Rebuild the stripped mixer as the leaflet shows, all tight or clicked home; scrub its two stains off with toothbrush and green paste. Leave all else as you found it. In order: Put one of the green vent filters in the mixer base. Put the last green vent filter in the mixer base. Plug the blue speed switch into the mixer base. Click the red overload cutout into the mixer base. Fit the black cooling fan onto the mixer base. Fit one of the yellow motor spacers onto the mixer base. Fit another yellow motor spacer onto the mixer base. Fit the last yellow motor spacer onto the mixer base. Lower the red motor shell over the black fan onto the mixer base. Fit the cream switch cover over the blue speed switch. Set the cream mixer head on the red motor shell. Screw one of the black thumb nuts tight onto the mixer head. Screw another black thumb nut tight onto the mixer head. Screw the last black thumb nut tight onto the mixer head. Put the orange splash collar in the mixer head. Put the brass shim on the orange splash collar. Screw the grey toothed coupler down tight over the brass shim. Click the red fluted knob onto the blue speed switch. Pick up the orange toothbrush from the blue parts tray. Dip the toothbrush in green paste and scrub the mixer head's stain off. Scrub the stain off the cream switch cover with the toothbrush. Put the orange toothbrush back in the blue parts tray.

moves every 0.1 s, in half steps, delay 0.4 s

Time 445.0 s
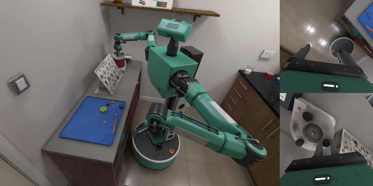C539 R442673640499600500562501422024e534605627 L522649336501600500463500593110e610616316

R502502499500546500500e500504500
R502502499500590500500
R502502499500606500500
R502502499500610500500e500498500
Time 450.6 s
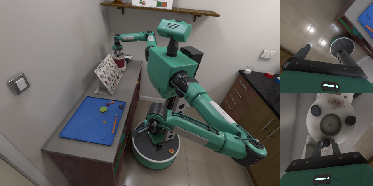C539 R442674640500600500586501552034e534606627 L522649336501600500463500593110e610616316

hold
R503498501
R503500501500508500466
R503498501500546500500
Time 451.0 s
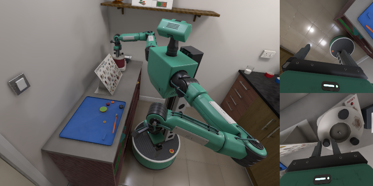C539 R442674640500600500534500594034e534607627 L522649336501600500463500593110e610616316

R502498499500588500500e500500500
R502498499500608500500
R502498499500610500500
R502498499500610500500e500500500
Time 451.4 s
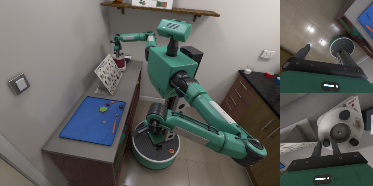C539 R442674640500600500534500594025e534607627 L522649336501600500463500593110e610616316

R502498499500610500500
R503498501500610500500
R503498501500610500500e500498500
R503498501500610500500
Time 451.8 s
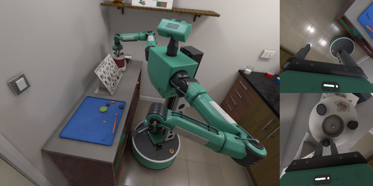C539 R442674640500600499588500547024e534606627 L522649336501600500463500593110e610616316

R503498501500612500500
R503498501500612500500e500498500
R502498499500610500500
R502498499500610500500
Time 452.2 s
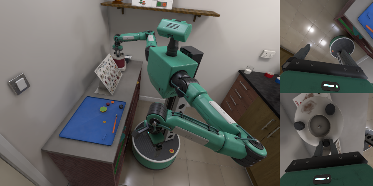C539 R442674640499600499594500467024e534606627 L522649336501600500463500593110e610616316

R502498499500610500500e502494499
R503498501500610500500
R503498501500612500500e500500500
R503498501500612500500
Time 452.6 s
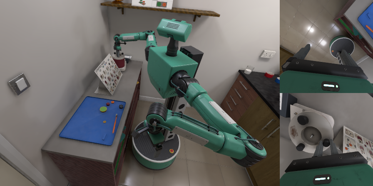C539 R442674640499600500539500408024e534605627 L522649336501600500463500593110e610617316

R502498499500610500500e497496499
R502498499500610500500
R502498499500610500500e497496499
R502498499500610500500
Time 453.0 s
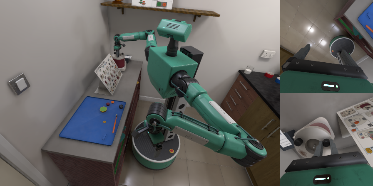C539 R442674640499600500458500409024e534604627 L522649336501600500463500593110e610616316

R502498499500610500500e500500500
R502498499500612500500
R502498499500610500500
R502498499500610500500e497494499
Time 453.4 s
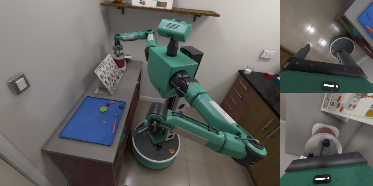C539 R442674640500600500405500469024e533603627 L522649336501600500463500593110e610616316

R502498499500610500500
R502498499500612500500e497496499
R502498499500604500500
R502498499500564500500
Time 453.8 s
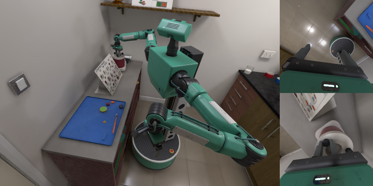C539 R442675640500600500413500550024e533601627 L522649336501600500463500593110e610616316

R502498499500522500500
hold
hold
R502498499500454500510e503506501
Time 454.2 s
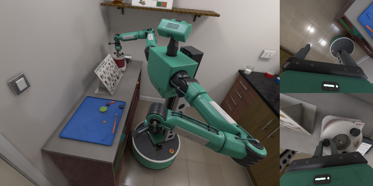C539 R442675640500600500477500597024e532600627 L522649336501600500463500593110e610616316

R502498499500408500500
R503498501500390500500e506510501
R503498501500390500500
R503498501500390500500
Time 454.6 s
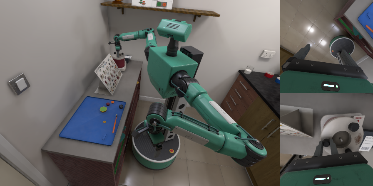C539 R442675640500600500486500599024e532600627 L522649336501600500463500593110e610616316

R503498501500390500500e503506501
R503498501500388500500
R503498501501388502500e506508501
R502498499501388502500
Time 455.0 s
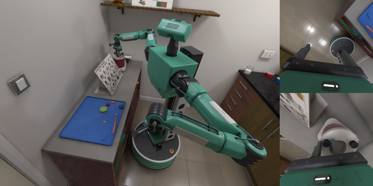C539 R442675640500600500422500563034e533601627 L522649336501600500463500593110e610616316

R502498499500390500500e503508501
R502498499500390500500
R503498501500390500500
R503498501500390500500e503506501
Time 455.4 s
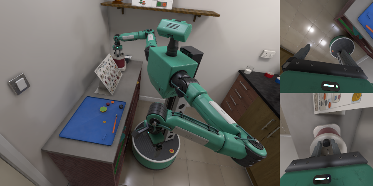C539 R442675640500600500401500485034e533603627 L522649336501600500463500593110e610617316

R502498499500390500500
R502498499500390500500e503508501
R503498501500388500500
R503498501500388500500e498508501
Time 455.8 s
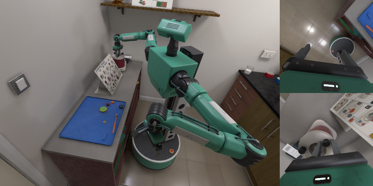C539 R442675640499600500444500417034e533603627 L522649336501600500463500593110e610616316

R502498499500390500500
R502498499500390500500
R503498501500390500500e500504500
R503498501500388500500
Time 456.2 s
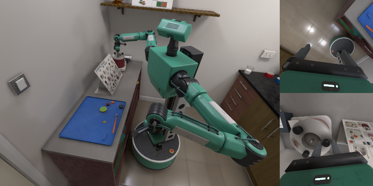C539 R442675640499600500524500403034e534605627 L522649336501600500463500593110e610616316

R503498501500388500500e503508501
R502498499500390500500
R502498499500390500500e498508501
R503498501500390500500
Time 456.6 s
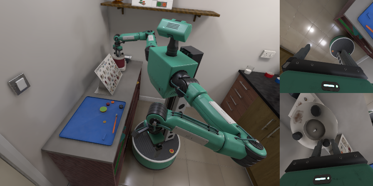C539 R442675640499600500588501452034e534605627 L522649336501600500463500593110e610616316

R503498501500390500500
R503498501500388500500e500504500
R502498499500398500500
R502498499500436500500
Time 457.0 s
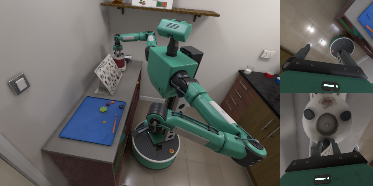C539 R442675640499600500594501533034e534607627 L522649336501600500463500593110e610617316

hold
hold
hold
R503498501500546500466e500502500
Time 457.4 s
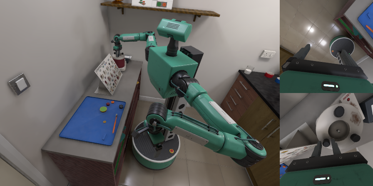C539 R442675640499600499542501591034e534607627 L522649336501600500463500593110e610617316

R503498501500592500500
R501498502500608500500e500502500
R502498499500610500500
R502498499500612500500
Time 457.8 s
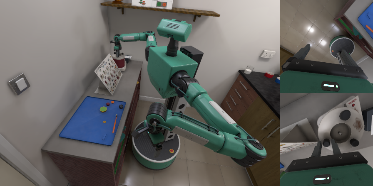C539 R442675640500600499532501595034e534607627 L522649336501600500463500593110e610617316

R503498501500612500500e500498500
R503498501500610500500
R503498501500610500500
R503498501500610500500e496500501
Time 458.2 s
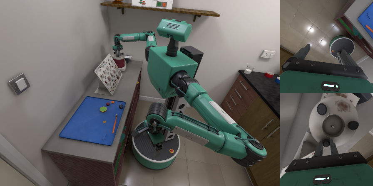C539 R442675640499600499588501548024e534607627 L522649336501600500463500593110e610616316

R503498501500612500500
R503498501500612500500
R503498501500610500500e497496499
R503498501500610500500
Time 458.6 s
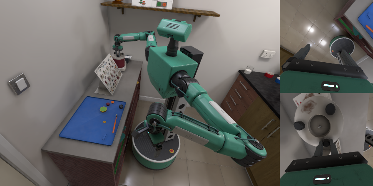C539 R442675640499600500594501467024e534605627 L522649336501600500463500593110e610617316

R503498501500610500500e497496499
R503498501500610500500
R502498499500610500500e500500500
R503498498500610500500
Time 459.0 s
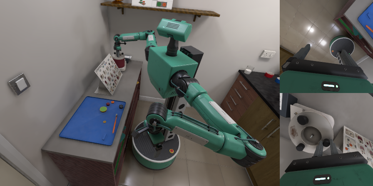C539 R442675640499600500539500408024e534605627 L522649336501600500463500593110e610617316

R503498498500610500500
R503498498500610500500e502494499
R503498498500610500500
R503498498500610500500e500500500
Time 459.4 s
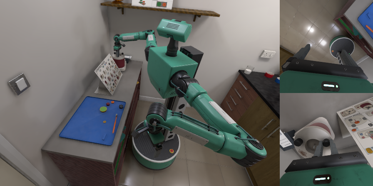C539 R442675640499600500458500409024e534604627 L522649336501600500463500593110e610617316

R503498498500610500500
R502498499500610500500
R502498499500610500500e502496499
R502498499500610500500
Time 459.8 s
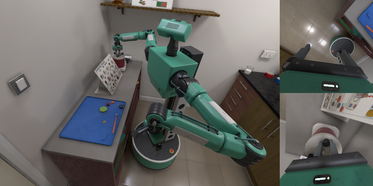C539 R442675640500600500405500469024e533603627 L522649336501600500463500593110e610617316

R502498499501610502500e500498500
R502498499501612502500
R502498499500604500500
R502498499500564500500
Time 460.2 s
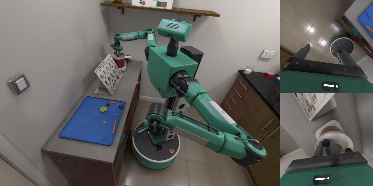C539 R442675640500600500413500550024e533602627 L522649336501600500463500593110e610617316

R502498499500522500500
hold
hold
R502498499500454500510e503508501
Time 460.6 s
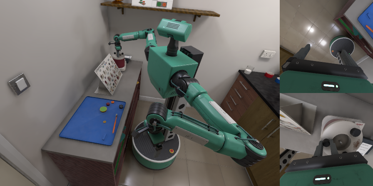C539 R442675640500600499477501597024e532600627 L522649336501600500463500593110e610617316

R502498499500408500500
R502498499500390500500e501512502
R503496501501390502500
R503498501501390502500
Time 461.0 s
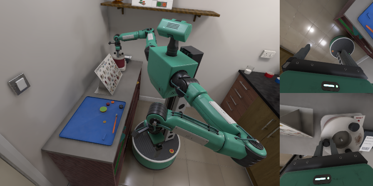C539 R442675640500600499486501599024e532600627 L522649336501600500463500593110e610617316

R503498501500388500500e503506501
R502498499500390500500
R503498501500390500500e498508501
R503498501500390500500
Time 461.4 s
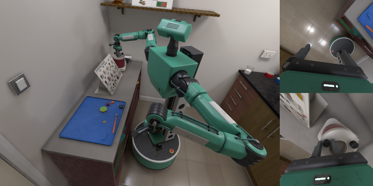C539 R442675640500600500423500563034e533602627 L522649336501600500463500593110e610617316

R503498501500390500500e503508501
R502498499501390502500
R502498499501390502500
R503498501500388500500e503506501
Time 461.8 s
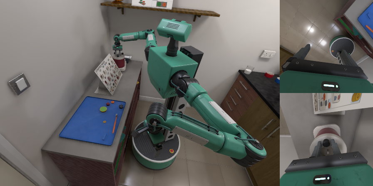C539 R442675640500600500401500485034e533603627 L522649336501600500463500593110e610617316

R503498501500388500500
R500498500500390500500e498510501
R502498499500392500500
R502498499500390500500
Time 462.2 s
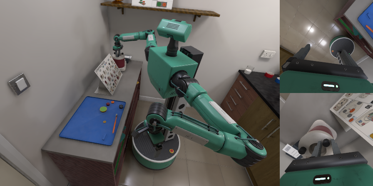C539 R442675640499600500444500417034e534603627 L522649336501600500463500593110e610616316

R503498501500388500500e498508501
R503498501500390500500
R503498501500390500500
R503498501500390500500e500504500
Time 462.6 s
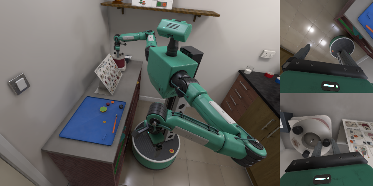C539 R442675640499600500523500403034e534605627 L522649336501600500463500593110e610617316

R502498499500390500500
R502498499500390500500e503508501
R502498499500390500500
R503498501500388500500e500502500
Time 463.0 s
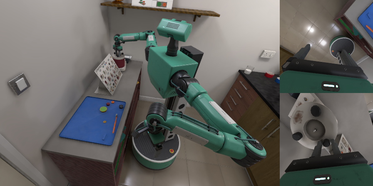C539 R442675640499600500588501452034e534605627 L522649336501600500463500593110e610617316

R503498501500390500500
R503498501500390500500e496506501
R502498499500398500500
R502498499500436500500
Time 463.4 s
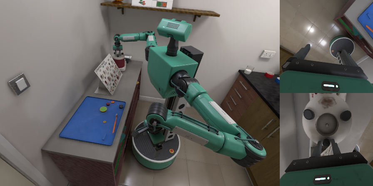C539 R442675640499600500595501532034e534607627 L522649336501600500463500593110e610617316

R503498501500476500500
R503498501
hold
R502498499500508500466
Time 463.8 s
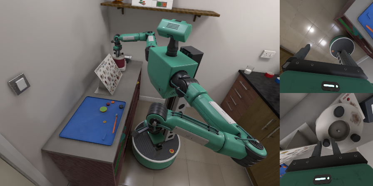C539 R442675640500600499542501591034e534607627 L522649336501600500463500593110e610616316

R502498499500546500500e500502500
R503498501500588500500
R502498499500608500500e500500500
R502498499500610500500
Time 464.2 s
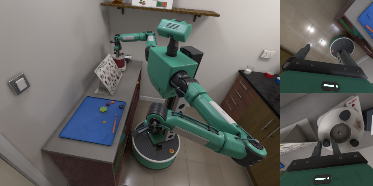C539 R442675640500600499532501595034e534607627 L522649336501600500463500593110e610616316

R502498499500610500500e500500500
R502498499500610500500
R502498499500612500500e500498500
R502498499500610500500
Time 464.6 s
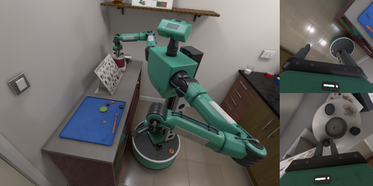C539 R442675640500600499577501564024e534607627 L522649336501600500463500593110e610616316

R502498499500610500500e500500500
R502498499500612500500
R502498499500612500500
R502498499500610500500e497494499
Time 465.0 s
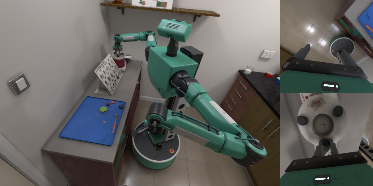C539 R442675640499600499599501487024e534606627 L522649336501600500463500593110e610616316

R502498499500610500500
R502498499500610500500e500500500
R502498499500610500500
R502498499498610501500
